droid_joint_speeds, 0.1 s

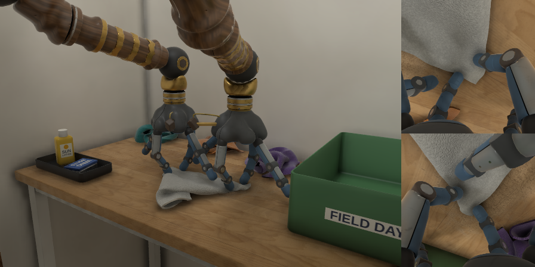R joints 18 4 -32 71 3 -74 28, 530 -155 21, -1 1 -100, 97 -26 -1, 31, tips 0 -25 179, 146 0 157, 0 25 179, -146 0 158. L joints -54 12 39 63 -7 -73 3, 532 32 21, -1 0 -100, -97 26 1, 30, tips 0 25 179, 143 0 161, 0 -25 179, -144 0 160. Torso joints 722. Base. Camera -181 -481 339, 83 50 -25, 52 -86 0

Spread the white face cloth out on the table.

[0.00, -0.02, 0.00, 0.03, -0.01, -0.01, 0.00, 0.84, 0.000, 0.000, 0.000, 0.000, 0.000, 0.000, 0.000, -0.015, 0.001, 0.000, 0.000, 0.000, -0.01, -0.02, 0.00, 0.03, 0.02, -0.01, 0.01, 0.89, 0.000, -0.016, 0.000, 0.000, 0.000, 0.000, 0.000, 0.014, 0.000, 0.000, 0.000, 0.000, 0.000, 0.000, 0.000, 0.00]
